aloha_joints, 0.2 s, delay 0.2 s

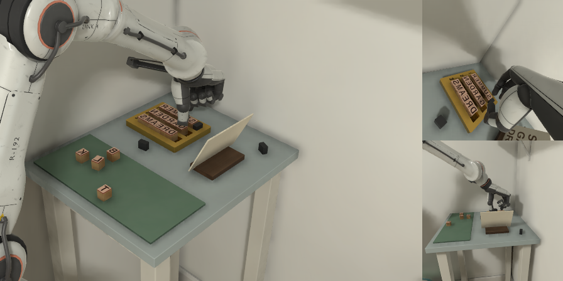R joints 2 20 102 30 23 -52, 733 48 63, 9 3 -100, 96 26 10, 10, tips 24 44 155, 25 90 157, 9 62 105, -14 57 94, -30 56 85. Torso joints 386. Camera -270 -539 769, 74 38 -55, 49 -87 6
[0.031, 0.350, 1.781, 0.523, 0.410, -0.914, 0.07, 0.024, 0.044, 0.155, 0.025, 0.090, 0.157, 0.009, 0.062, 0.105, -0.014, 0.057, 0.094, -0.030, 0.056, 0.085, 0.386]

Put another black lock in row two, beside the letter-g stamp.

[0.092, 0.368, 1.746, 0.693, 0.757, -1.578, 0.07, 0.024, 0.044, 0.155, 0.025, 0.090, 0.156, 0.009, 0.062, 0.105, -0.014, 0.057, 0.094, -0.030, 0.056, 0.085, 0.386]
